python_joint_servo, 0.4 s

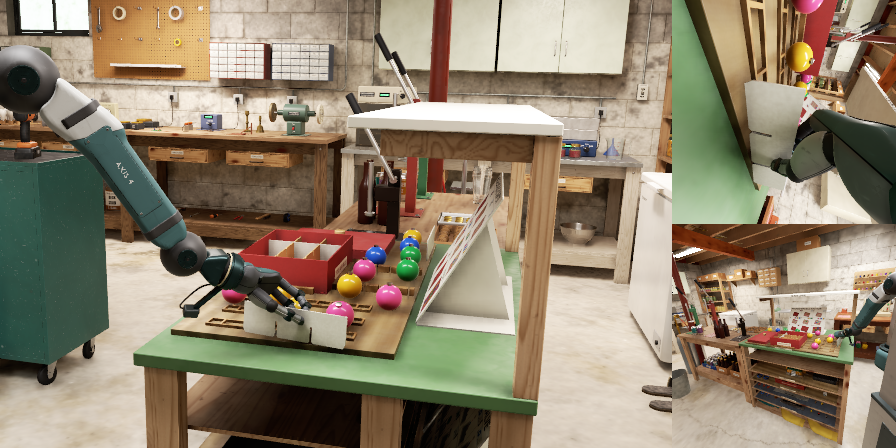R joints -93 61 86 -32 -65, 46 739 897, 51 64 -57, -76 65 5, 0, tips 15 40 124, 21 52 125, 4 55 125. Torso joints 689. Base. Camera 1151 394 1308, -92 34 -20, 34 94 3
arm.servo_j([-1.623, 1.071, 1.496, -0.554, -1.132])
arm.gripper.move(0.000)
arm.move_thumb(0.015, 0.040, 0.124)
arm.move_index(0.021, 0.052, 0.125)
arm.move_middle(0.004, 0.055, 0.125)
torso.move(0.689)
base.move(0.000, 0.000, 0.000)

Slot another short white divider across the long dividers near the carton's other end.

arm.servo_j([-1.624, 0.978, 1.482, -0.447, -1.132])
arm.move_thumb(0.017, 0.055, 0.118)
arm.move_index(0.020, 0.043, 0.121)
arm.move_middle(0.005, 0.050, 0.123)
